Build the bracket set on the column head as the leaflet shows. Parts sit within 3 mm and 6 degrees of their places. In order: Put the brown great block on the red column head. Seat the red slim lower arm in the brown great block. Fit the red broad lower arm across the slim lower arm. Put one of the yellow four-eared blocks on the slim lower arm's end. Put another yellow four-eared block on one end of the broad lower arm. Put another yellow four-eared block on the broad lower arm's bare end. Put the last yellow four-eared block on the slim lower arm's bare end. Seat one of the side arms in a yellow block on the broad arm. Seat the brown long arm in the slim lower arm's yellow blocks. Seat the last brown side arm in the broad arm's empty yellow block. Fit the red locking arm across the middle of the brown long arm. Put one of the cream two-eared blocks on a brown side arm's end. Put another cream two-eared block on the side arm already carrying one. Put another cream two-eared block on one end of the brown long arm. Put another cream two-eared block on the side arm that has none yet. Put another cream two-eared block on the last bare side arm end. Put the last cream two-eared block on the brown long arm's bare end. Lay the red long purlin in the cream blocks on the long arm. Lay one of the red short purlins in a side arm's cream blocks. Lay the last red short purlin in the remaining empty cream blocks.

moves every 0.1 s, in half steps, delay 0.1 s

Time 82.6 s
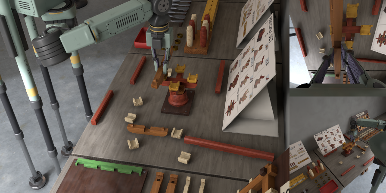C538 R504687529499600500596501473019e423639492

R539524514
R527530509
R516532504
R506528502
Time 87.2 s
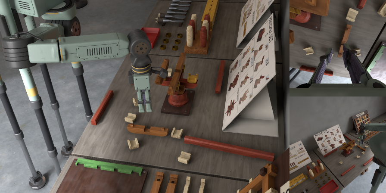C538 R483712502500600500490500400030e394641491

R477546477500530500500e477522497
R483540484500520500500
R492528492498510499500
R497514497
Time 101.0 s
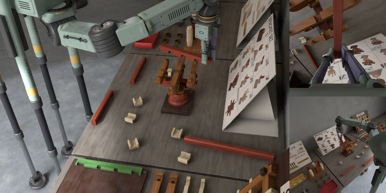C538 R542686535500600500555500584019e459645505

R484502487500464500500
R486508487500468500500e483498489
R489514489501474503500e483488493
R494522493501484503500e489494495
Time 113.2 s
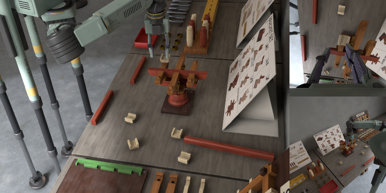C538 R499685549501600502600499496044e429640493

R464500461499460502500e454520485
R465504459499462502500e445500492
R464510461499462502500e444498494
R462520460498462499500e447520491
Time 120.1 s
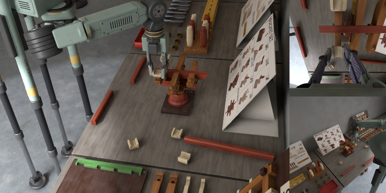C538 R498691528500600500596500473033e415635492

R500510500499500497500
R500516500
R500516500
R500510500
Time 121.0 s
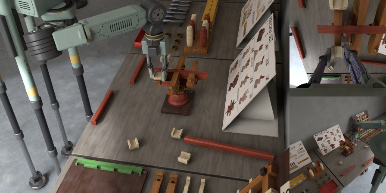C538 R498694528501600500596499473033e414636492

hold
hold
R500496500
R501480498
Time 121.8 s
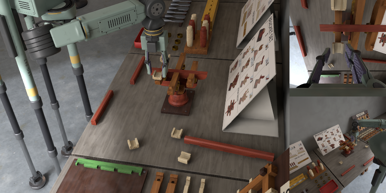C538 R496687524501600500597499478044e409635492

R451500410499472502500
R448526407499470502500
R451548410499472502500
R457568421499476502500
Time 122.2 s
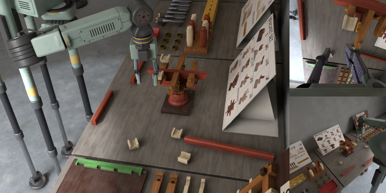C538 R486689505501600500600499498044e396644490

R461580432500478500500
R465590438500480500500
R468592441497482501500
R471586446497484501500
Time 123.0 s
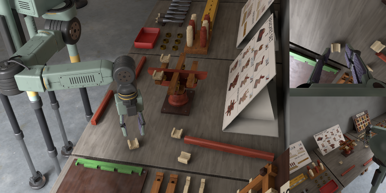C538 R473722481500600500597500523044e382663490

hold
hold
hold
R500512500
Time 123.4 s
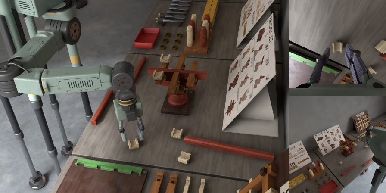C538 R472723480500600500597500524044e382663490

R498526499
R498536499
R500536500
R500532500
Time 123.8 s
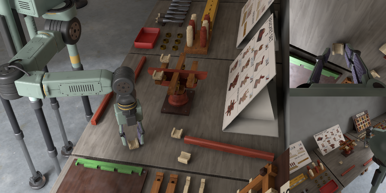C538 R472730480500600500597500524044e382667490

R500520500
R499510502
hold
hold
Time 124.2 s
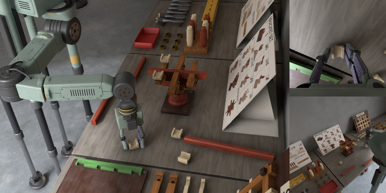C538 R472733480500600500597500524044e382668490

R500500500500500500460
R500500500502500501460
R500500500502500501460
R500500500500500500460
hold
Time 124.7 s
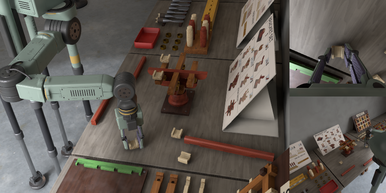C538 R472733480500600500597500524033e382668489

hold
hold
hold
hold
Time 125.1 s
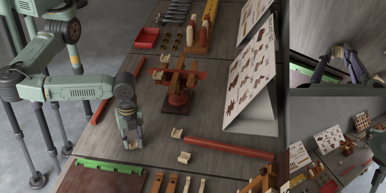C538 R472733480500600500597500524033e382668490

hold
R502488501
R506472502500502500500
R513450510500506500500
R524436521500510500500
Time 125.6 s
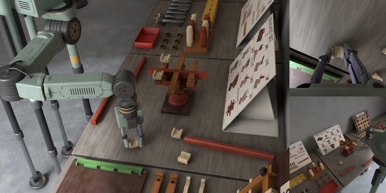C538 R473729481500600500597500523033e383665489

R533422529500514500500
R539414532500514500500
R541410532500516500500
R540412534502516501500
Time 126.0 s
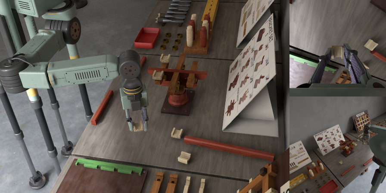C538 R480712487500600499599500513033e391655488

R545414536502518501500
R552418541500520500500
R562432550500524500500
R565450556500526500500
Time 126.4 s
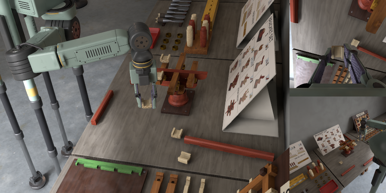C538 R488696494500600500600500501033e399647489

R569472557500528500500
R567492557500528500500
R552502546500522500500
R538506533501514498500
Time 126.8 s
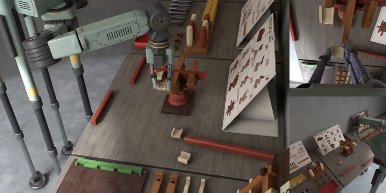C538 R504689507499600500598501479033e418640491

R523510518501508498500
R511514509501504498500
R504510502
hold
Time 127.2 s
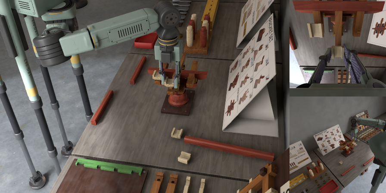C538 R508691511500600500597500474033e421640491

hold
hold
R500504500
R502510501501500498500
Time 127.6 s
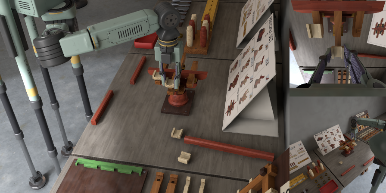C538 R508691511500600500597500474033e420641491

R502516501
R500516500
R500510500
R500504500
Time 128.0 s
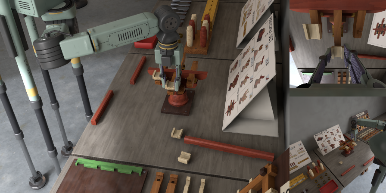C538 R508694511501600500597499474033e420642490

hold
hold
R500500500502500501511
hold
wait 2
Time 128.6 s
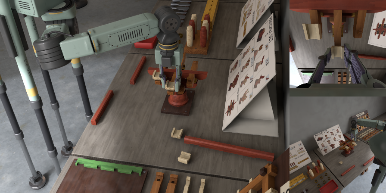C538 R508694511501600501597500474038e420642490

hold
hold
R500490500
R500472500
R503460484500502500500
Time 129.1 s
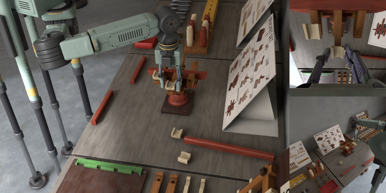C538 R508694511501600501597500474044e420642491

R504460458500506500500
R508472430500510500500
R513490408497512501500
R513514397497512501500
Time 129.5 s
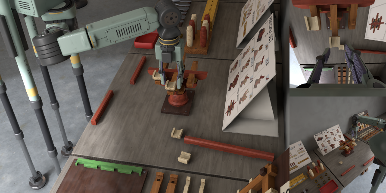C538 R509686503501600501595500470044e420639491

R514538400497512501500
R511560411500512500500
R510576424498510499500
R510588430498508499500
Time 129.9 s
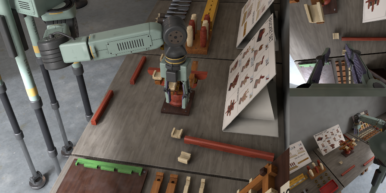C538 R512692482500600501592501462044e423644490

R510594435498508499500
R509592438498508499500
R508586445498506499500
R507574453498506499500
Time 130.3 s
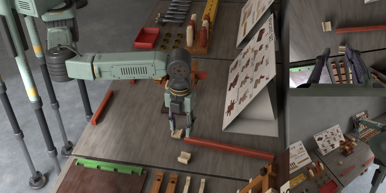C538 R514713467500600501590501455044e428656489

R505554467
R502532479
R501514492
R503504499498500499500
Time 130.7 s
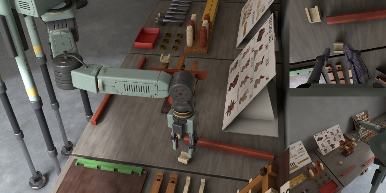C538 R515723460500600501588500453044e429660489

R502500501
hold
hold
R498512499
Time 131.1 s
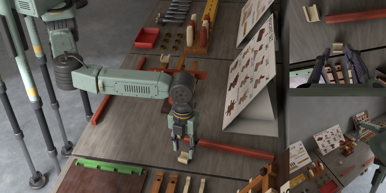C538 R515723460500600500588500453044e429660489

R498526499
R498538499
R500540500
R502532501
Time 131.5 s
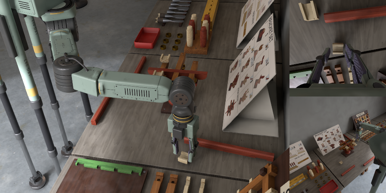C538 R515729460500600500588500453044e429664489

R500522500
hold
hold
R500500500
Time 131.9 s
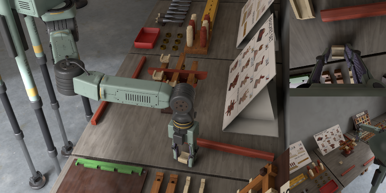C538 R515733460500600500588500453044e429665489

R500500500500500500460
R500500500500500500460
R500500500500500500460
R500500500500500500460
hold
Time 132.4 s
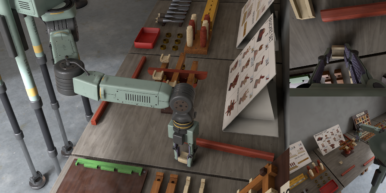C538 R515733460500600500588500453033e429665489

hold
hold
hold
hold
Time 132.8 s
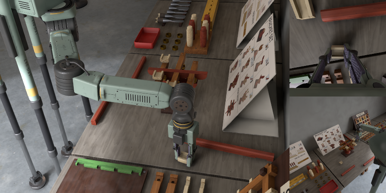C538 R515733460500600500588500453033e429665489

hold
R502488501500502500500
R502472505500504500500
R504452521500514500500
R505436539499526502500
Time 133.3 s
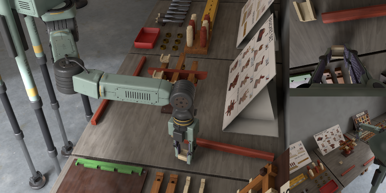C538 R515727462500600500586500449033e429662489

R509426551500532500500
R509422556500536500500
R512420559502538501500
R512420559502538501500
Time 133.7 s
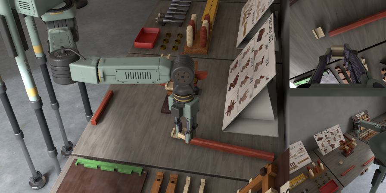C538 R517713472500600499573499432033e428655489

R512422559502538501500
R510426558502538501500
R512434559502538501500
R510446558500538500500
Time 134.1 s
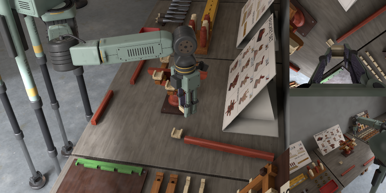C538 R520695486500600500548500412033e430643492

R512460559500538500500
R510472558502538501500
R510486558502538501500
R510494558500538500500
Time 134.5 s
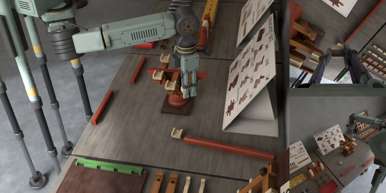C538 R521689497500600500525500403033e432638494

R513498557500538500500
R512500559502538501500
R510500558502538501500
R510500558500536500500e517500505
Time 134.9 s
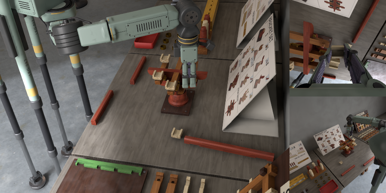C538 R524689511500600500494500400033e435634497

R510502550500532500500e518518499
R508506538500526500500e515516500
R504512526500516500500
R501514513500508500500
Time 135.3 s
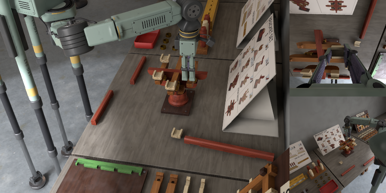C538 R526690519500600500476500403033e438636497

hold
R500504500
hold
hold
R500502500501500498500
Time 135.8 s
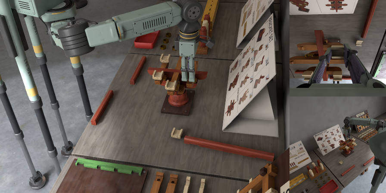C538 R525691520500600500474500404033e439637497

R500506500
R501508498
R501510498
R500512500
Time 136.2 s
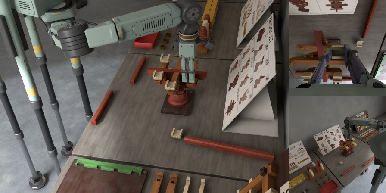C538 R526692520501600500474500404033e438638497

R500512500
R500508500
hold
hold
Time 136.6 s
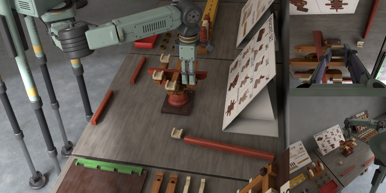C538 R526694520501600500474500404033e438639496

R500500500500500500511
hold
hold
hold
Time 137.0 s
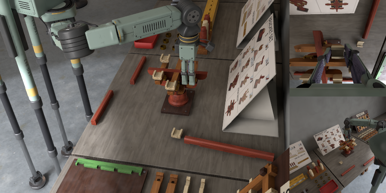C538 R526694520501600500474500404044e438639496

R500498500
R500482500
R499466497
R492458484
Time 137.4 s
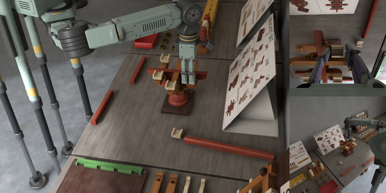C538 R526691520501600500474500404044e438637497

R482462464500502500500
R470478437500506500500
R462500421500506500500
R458526415500506500500
